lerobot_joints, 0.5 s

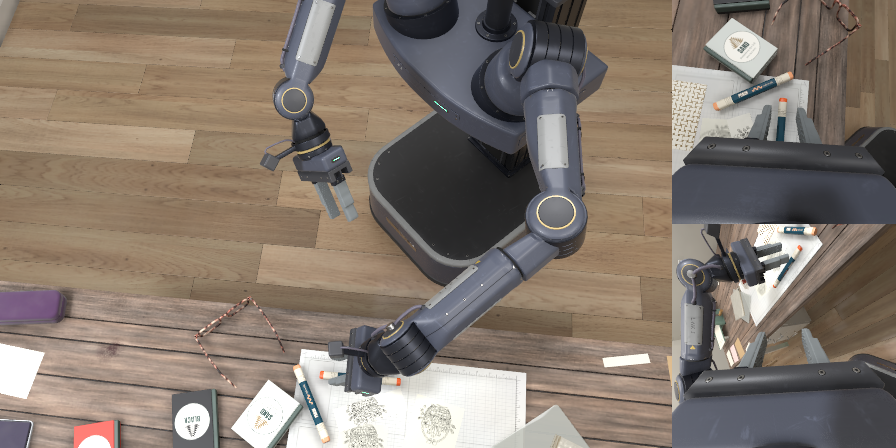R joints -43 54 -24 83 64 41 153, 524 177 213, 14 71 -69, 20 -70 -69, 51. L joints 46 76 66 48 124 -58 -53, 693 362 66, 42 -39 -82, -69 -73 0, 36. Torso joints 508. Camera 798 672 1342, -20 -39 -90, -79 61 -8
{"right_j1.pos": -43.2, "right_j2.pos": 54.3, "right_j3.pos": -24.3, "right_j4.pos": 83.1, "right_j5.pos": 64.3, "right_j6.pos": 41.1, "right_j7.pos": 153.1, "right_grip.pos": 46, "left_j1.pos": 45.9, "left_j2.pos": 76.0, "left_j3.pos": 66.2, "left_j4.pos": 48.3, "left_j5.pos": 123.5, "left_j6.pos": -57.9, "left_j7.pos": -52.9, "left_grip.pos": 32, "t1.pos": 507.8}

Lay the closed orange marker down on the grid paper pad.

{"right_j1.pos": -43.2, "right_j2.pos": 54.3, "right_j3.pos": -24.4, "right_j4.pos": 83.0, "right_j5.pos": 64.3, "right_j6.pos": 41.1, "right_j7.pos": 153.2, "right_grip.pos": 46, "left_j1.pos": 51.9, "left_j2.pos": 67.9, "left_j3.pos": 68.7, "left_j4.pos": 58.3, "left_j5.pos": 125.4, "left_j6.pos": -60.2, "left_j7.pos": -48.9, "left_grip.pos": 55, "t1.pos": 507.7}
